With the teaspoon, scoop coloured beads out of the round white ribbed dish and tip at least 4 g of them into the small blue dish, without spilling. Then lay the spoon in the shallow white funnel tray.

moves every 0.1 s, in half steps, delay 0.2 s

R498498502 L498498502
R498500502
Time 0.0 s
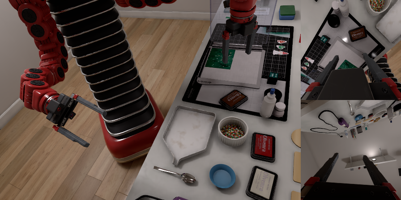C547 R443607324583513446554462575080e376618406 L551626400500600500406500465080e512563428

R495504495500502502500
R490514484499506506500
R484526473496512512500
R475534462495518517500
R465540450492524523500e505500497
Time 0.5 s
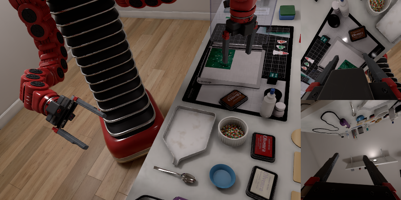C547 R443609323582514445556463574080e376618406 L551626400500600500406500465080e512563428

R454542440488528528500e509500495
R443542433482532536500e507500491
R432532427476534541500e505500491
R427516424467536546500
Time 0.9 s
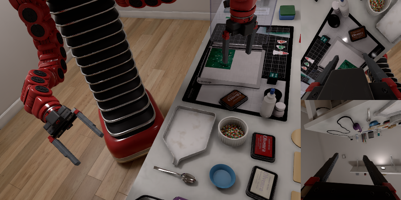C547 R436616314571522433570477567080e376618405 L551626400500600500406500465080e512563428

R425492424458536548500
R428466428449532553500
R441438438441528558500
R459410449432522560500e511496483
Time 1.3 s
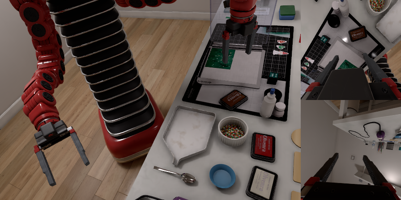C547 R424619300549523416585511552080e376618403 L551626400500600500406500465080e512563428

R489384466424516563500e513494482
R522362487417506568500
R559350509412496572500
R591350530410490575500
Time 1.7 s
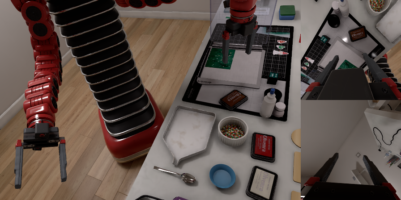C547 R418604291533501406576559528080e376617400 L551626400500600500406500465080e512563428

R620362549409484579500
R646384567410480583500e526474463
R662416581412474586500e526470463
R670460593418470589500e528470464
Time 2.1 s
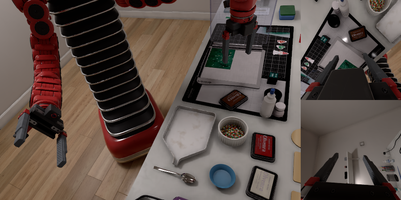C547 R435579296547471417538592489080e379614396 L551626400500600500406500465080e512563428

R666506594425468592500e526468465
R654544590431466593500e525468467
R635578581439468592500e525464469
R609608569448468591500e525462469
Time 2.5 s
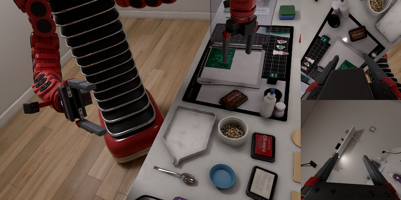C547 R464573311576469443494584446080e384609390 L551626400500600500406500465080e512563428

R579626553456472590500e522462473
R549634536462474587500e524462473
R523634522467478584500e526464476 Le499500496
R499628508474482577500e523466479 Le499500496
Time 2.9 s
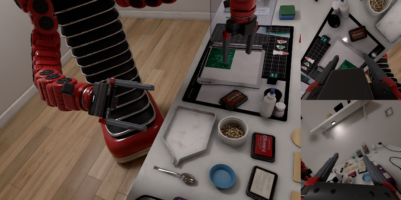C547 R483592323593501464468551420080e388603386 L552626400500600500406500465080e512563428

R480616499479486572500e523468483 Le499500496
R467604493484490564500e522470485 Le501500496
R459588488487494557500e520474487 Le500502498
R458570485491496547500e520476489
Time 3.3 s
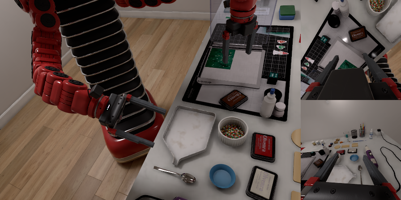C547 R483615324588538471461521410080e392598383 L552626400500600500406500465080e512563428

R461552488494498540500e518480491 Le501502496
R467536491495498532500
R475524494497500522500
R482512497 L498496502
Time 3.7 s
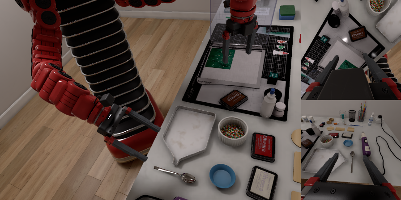C547 R476628321575559470460504409080e395595381 L552626400500600500406500465080e512563428

R492504501499500506500
hold
hold
hold
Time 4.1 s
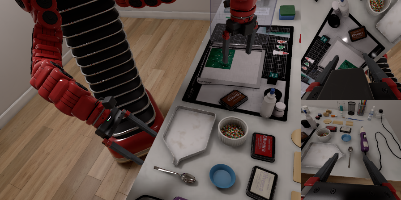C547 R474630321570565469460500408080e395593381 L551626400500600500406500465080e512563428

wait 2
R496496501
R496494501
hold
R498496502
hold
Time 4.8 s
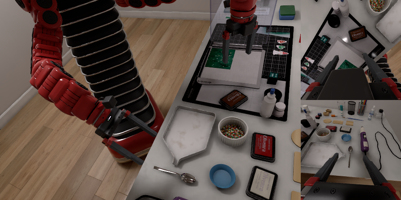C547 R474630321570565469460500408080e395593381 L552626400500600500406500465080e512563428

hold
L498498500
L505498495499500496500
L517500482494502489500e506514501
L532504464489506482500e511526508
L539508443482508475500e513538510
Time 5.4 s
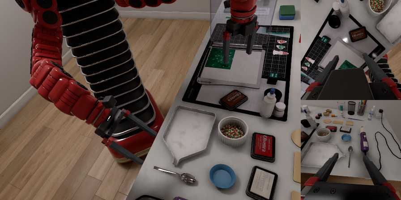C547 R474630321570565469460500408080e395593381 L552626399501600500406501465080e512563428

L540510421474510472500e510548514
L531510406466512471500e509560522
L512506393458512473500e506568529
L489500385448514480500e504574537
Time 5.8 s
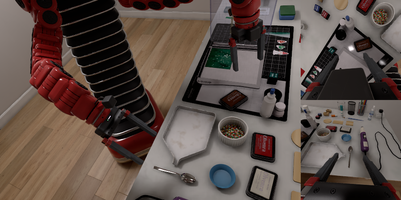C547 R474630321570565469460500408080e395593381 L560628388515598489406511469080e514568429

L465492387441512487500
L447474395438512493500
L437462409439510499500
L438452428443508503500e488558541
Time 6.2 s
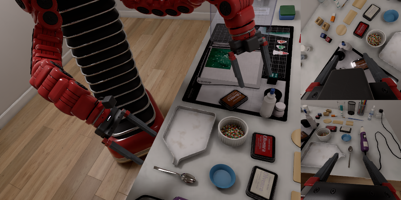C547 R474630321570565469460500408080e395593381 L558628368524588459405513472080e514580435

L443452447450506507500e485552532
L459456465461504506500e486540522
L472470482475502504500
hold
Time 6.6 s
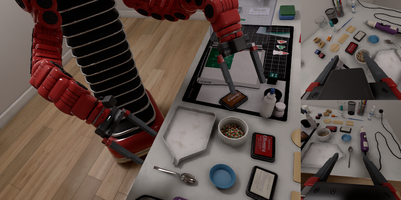C547 R474630321570565469460500408080e395593381 L548620356521571433404503473080e512589442

L494492499
hold
hold
hold
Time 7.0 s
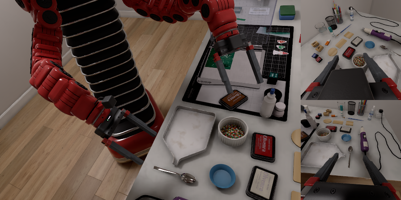C547 R474630321570565469460500408080e395593381 L546617354520566428404500473080e511592444

hold
hold
L496496501
hold
hold
L498496502
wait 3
R500502502e504508499 L498502502e501506496
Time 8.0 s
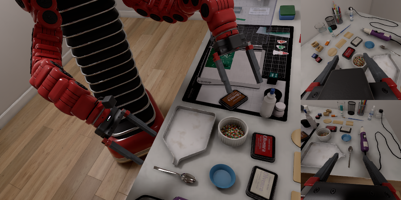C547 R474630321570565469460500408080e395593381 L545617354520566428404500473080e511592445

R500516502e504520499 L498516502e501520496
R498534502e502538498 L498534502e501538496
R498552502e502550498 L498552502e499552496
R498560502e504556501 L498558500e496556497
R498556502e504554499 L500556502e498554498
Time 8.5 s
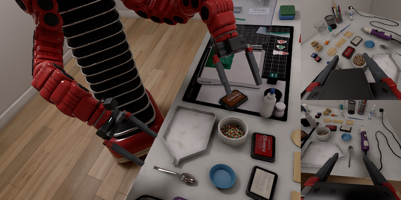C547 R474633321570565469460500408080e395596381 L545620354520566428404500473080e511595445

R498550502e504552499 L498550502e499552496
R498546502e504550499 L498546502e501550496
R498542500e503548496 L498542502e501548494
R498532500e503540496 L498532502e503540494
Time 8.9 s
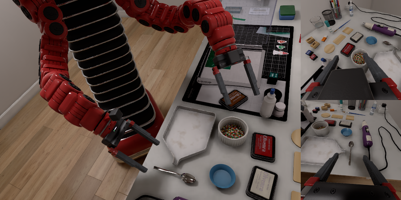C547 R474644321570565469460500408080e395606381 L545631354520566428404500473080e511605445

hold
hold
hold
R499498504
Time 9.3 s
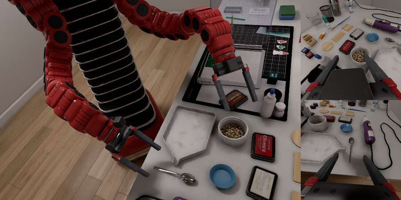C547 R473650321570565469460500408080e395613381 L545638354520566428404500473080e511613445

hold
hold
R502502498500500500460 L501504496500500500460
R507508497500500500460 L501512492500500500460
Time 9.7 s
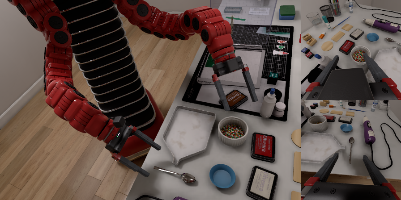C547 R474650321570565469460500408080e395613381 L545637355520566428404500473080e511613445

R513514494500500498460 L503526482500500500460
R517522493502500500466 L504538476500500500460
R522528491 L507548471500500500472
R524528491500502500500 L509552469
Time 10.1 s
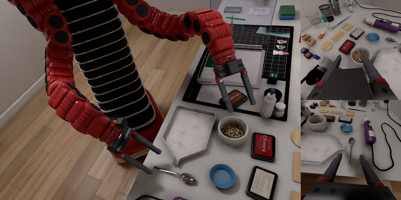C547 R475652320570565469460500408050e397613381 L546640353520566428404500473056e511613443

R521524493 L507546471
R515520494 L503542478
R509510495 L502528484
R504506499 L502524490
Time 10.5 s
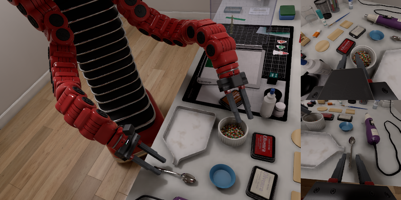C547 R479657318570565470460501408030e403614380 L547649347519567428403499474028e509616438

L503516494
L501508494
hold
hold
